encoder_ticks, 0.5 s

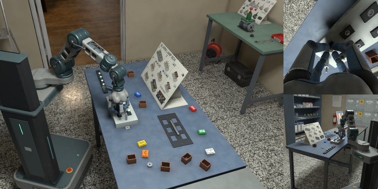R joints 79 30 32 90 0 57 -52, -52 -569 74, 0 0 -100, 53 -85 0, 17, tips 0 -18 157, 17 0 158, 0 18 158, -18 0 157. Torso joints 594. Base. Camera -1126 -929 1045, 78 17 -60, 23 -97 3
2946,2394,2413,3077,2050,2701,1460,17,0,-18,157,17,0,158,0,18,158,-18,0,157,594,0,0,2048

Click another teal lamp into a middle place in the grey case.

2880,2457,2269,3230,2050,2697,1538,72,0,-46,157,46,0,157,0,45,158,-46,0,157,594,0,0,2048
